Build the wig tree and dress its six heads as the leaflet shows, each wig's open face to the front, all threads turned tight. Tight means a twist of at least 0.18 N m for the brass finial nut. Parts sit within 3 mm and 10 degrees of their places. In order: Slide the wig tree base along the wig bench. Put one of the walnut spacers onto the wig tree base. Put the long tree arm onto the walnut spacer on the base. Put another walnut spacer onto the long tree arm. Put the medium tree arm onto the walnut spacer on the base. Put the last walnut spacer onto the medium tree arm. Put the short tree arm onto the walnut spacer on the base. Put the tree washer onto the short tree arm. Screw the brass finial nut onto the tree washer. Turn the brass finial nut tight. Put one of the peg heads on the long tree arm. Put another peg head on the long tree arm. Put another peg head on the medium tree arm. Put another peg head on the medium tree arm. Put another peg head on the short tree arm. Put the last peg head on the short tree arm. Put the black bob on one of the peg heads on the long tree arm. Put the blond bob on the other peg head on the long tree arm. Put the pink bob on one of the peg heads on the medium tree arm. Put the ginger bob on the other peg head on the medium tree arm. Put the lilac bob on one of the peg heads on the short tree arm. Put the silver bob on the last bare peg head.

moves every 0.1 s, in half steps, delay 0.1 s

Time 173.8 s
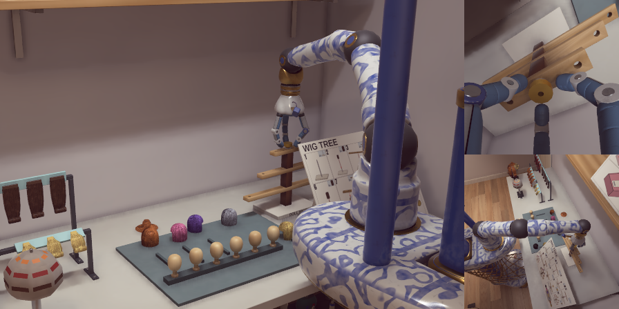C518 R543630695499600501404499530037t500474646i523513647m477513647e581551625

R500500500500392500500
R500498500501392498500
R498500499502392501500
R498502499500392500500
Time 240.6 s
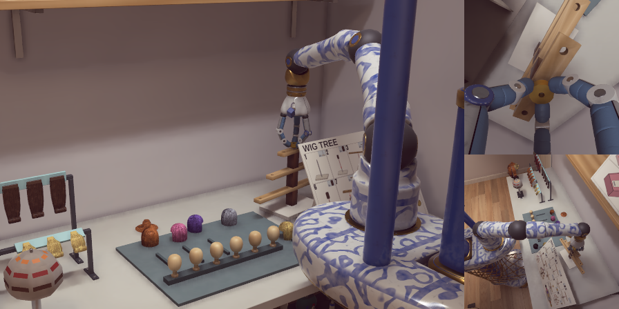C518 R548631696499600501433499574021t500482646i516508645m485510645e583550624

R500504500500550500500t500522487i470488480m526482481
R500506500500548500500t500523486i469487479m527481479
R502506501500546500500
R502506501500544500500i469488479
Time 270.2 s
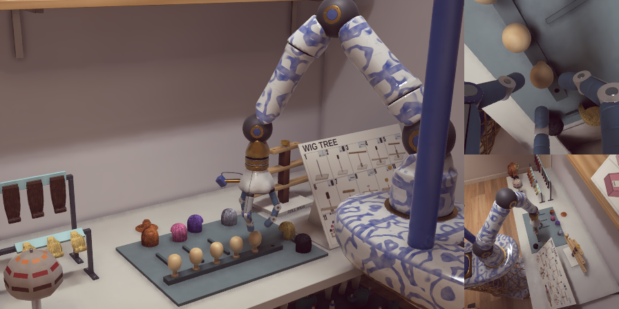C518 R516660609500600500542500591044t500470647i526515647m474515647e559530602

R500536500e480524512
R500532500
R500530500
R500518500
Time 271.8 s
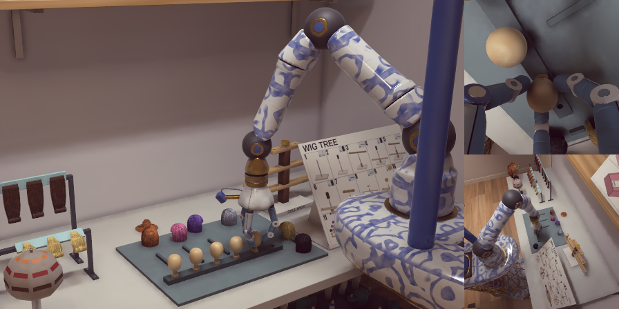C518 R516671609500600500542500591030t500478647i520511647m480511647e554536604

R500498500m511494495
R500490500i490495496
R500480500m510495496
R500472500
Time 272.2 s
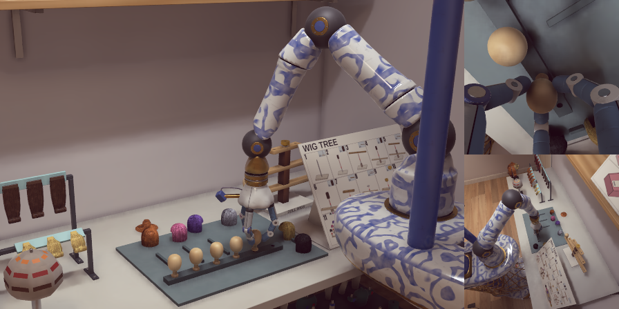C518 R516669609500600500542500591029t500478646i519511646m481511646e554536604

R500466500
R500464500
R501468498
R502480501
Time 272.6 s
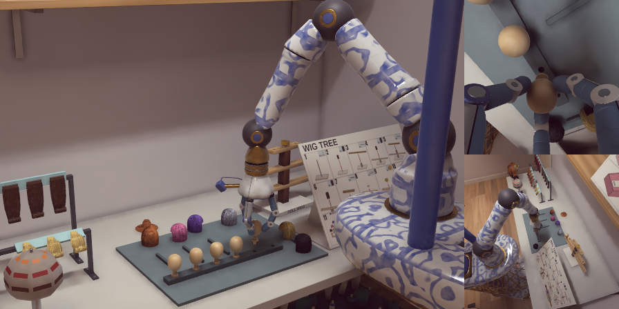C518 R516662609500600500542500591029t500478646i519511646m481511646e558531603

R500492500
hold
hold
R499490519500506500500
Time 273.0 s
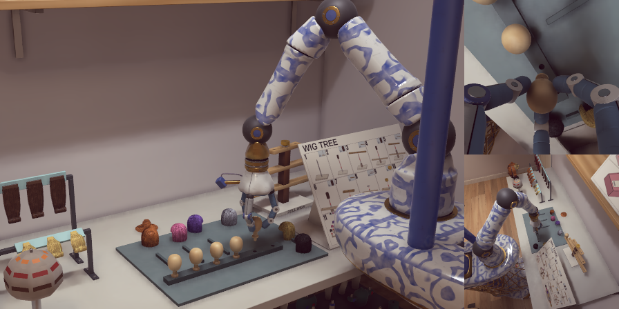C518 R516660609500600500542500591029t500478646i519511646m481511646e559530602

R499478542500510500500
R496464565500516500500
R496454582500520500500
R497450591500522500500
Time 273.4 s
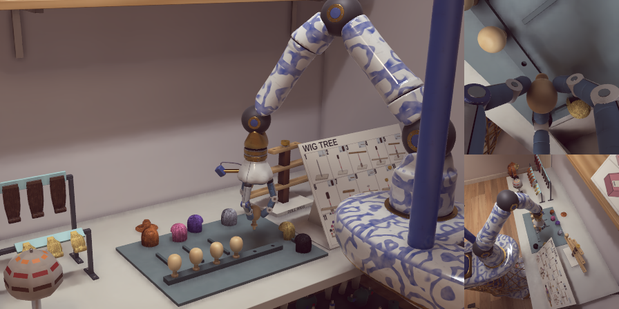C518 R515656617500600500549500587029t500478646i519511646m480511646e563529605

R500448599500524500500e535498533
R509450598500526500500
R519452600500528500500
R531456598500528500500
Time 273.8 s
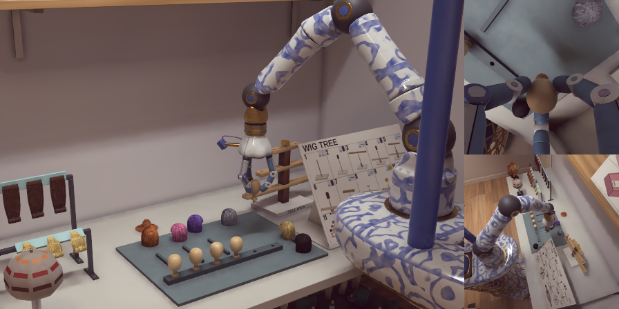C518 R516645637500600500563500577029t500478646i519511646m481511646e570528611

R539458594500530500500
R546460593500530500500
R551464590502530501500
R556466588502530501500
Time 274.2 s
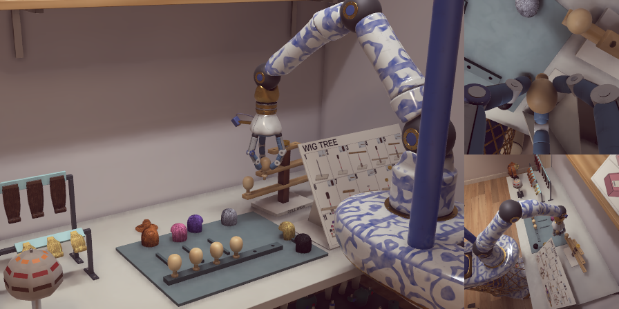C518 R524636658500600499579501562029t500478646i519511646m481511646e576528616

R560466590500530500500
R560468588501530498500
R561470586501530498500e525516529
R561468586500530500500
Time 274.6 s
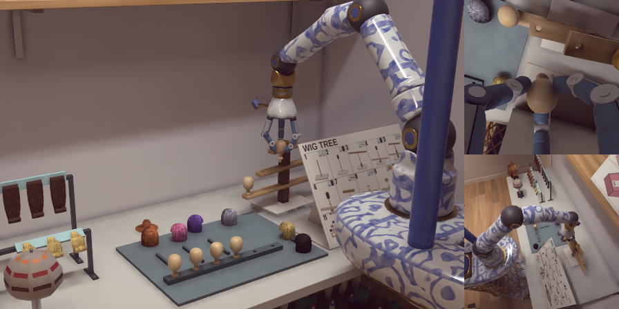C518 R538628679499600500592501540029t500478646i519511646m481511646e581529621

R560468588500530500500
R561470586501530498500
R561472586501530498500
R562478588500530500500
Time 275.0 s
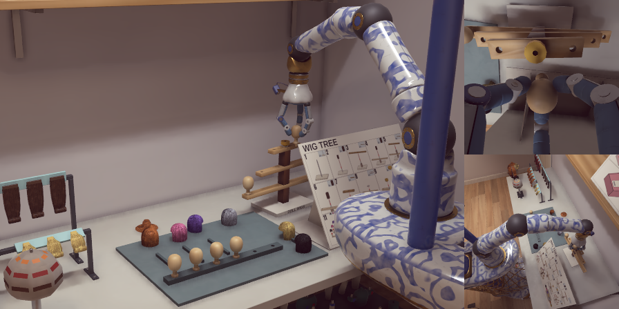C518 R551621698500600499598501518029t500478646i519511646m481511646e586535628

R564492589500532500500
R560516583501530498500
R557542574503528499500
R542574553503522499500
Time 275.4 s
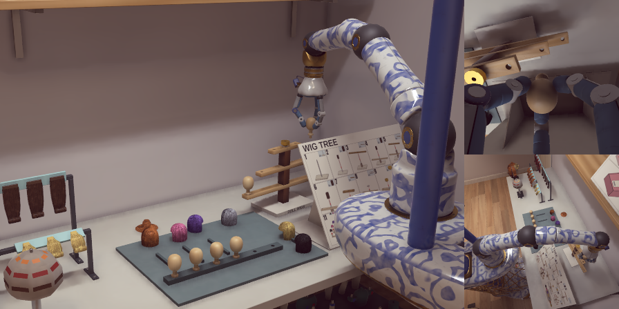C518 R564621716500600499600500496029t500478646i519511646m481511646e589548639

R529596530502514501500
R515602517502508501500
R512592509503506499500
R509570505501504498500
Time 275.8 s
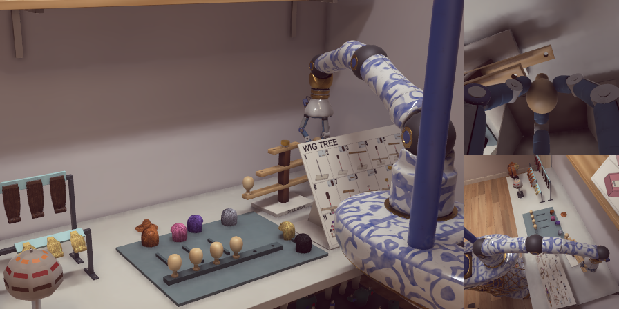C518 R569639722499600499599501486029t500478646i519511646m481511646e590562646

R507548503500504500500i490493496m511495496
R504526501
hold
hold
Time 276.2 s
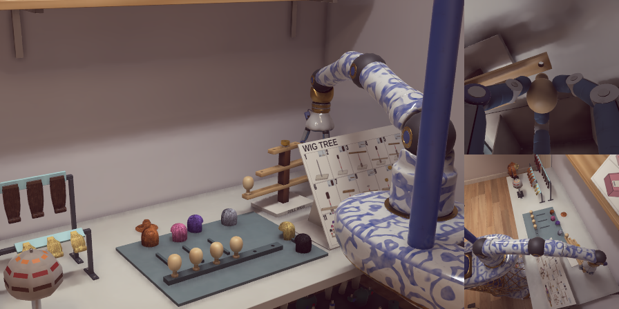C518 R571650723500600499599500483029t500478646i520511646m481511646e590568647

hold
R495510509503500499500
R492520516503500497500
R493522512
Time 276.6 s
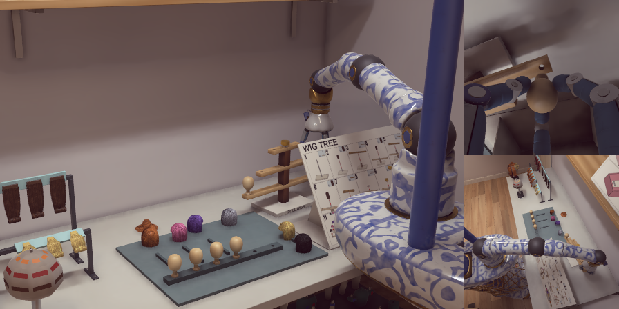C518 R570651724500600500599500483029t500478646i520511646m481512646e590569648

R499518504
R500510500
Ri489495495m510494496
hold
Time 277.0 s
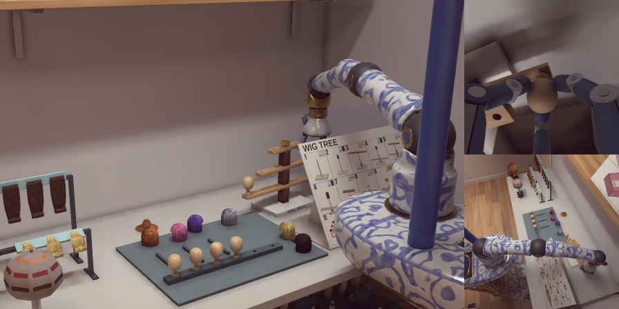C518 R570655725501600500599499483029t500478646i520511646m481512646e589574648

hold
R500506500
R500512500
R500510500
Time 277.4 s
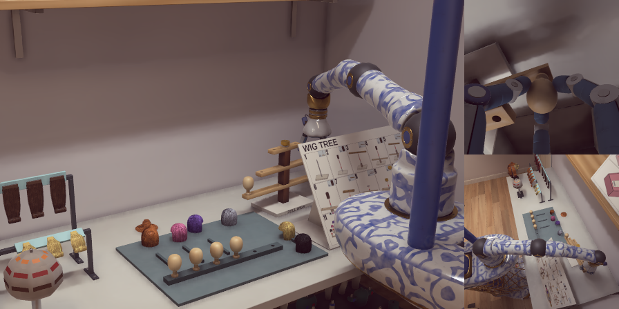C518 R570656725501600501599499483029t500478646i519511646m481511646e589574648

hold
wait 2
Rt500504499i495497498m505497498
Rt500500501i499500500m501500500
Rt500499500i501500500m499501500
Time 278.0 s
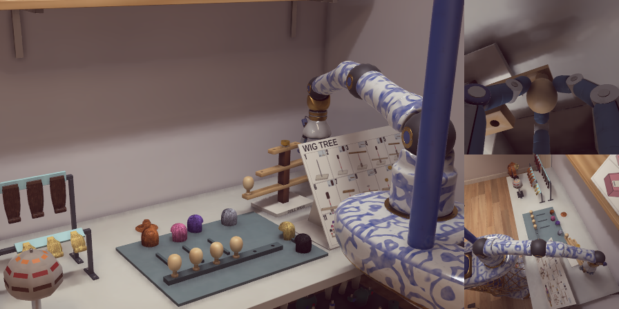C518 R570657725501600501599499483029t500478646i519511646m480511647e589575649

Rt500499500i501501500m499501500
Rt500498499i502501500m498501500
Rt500497500i502501500m498501500
Rt500494500i505503500m495503500
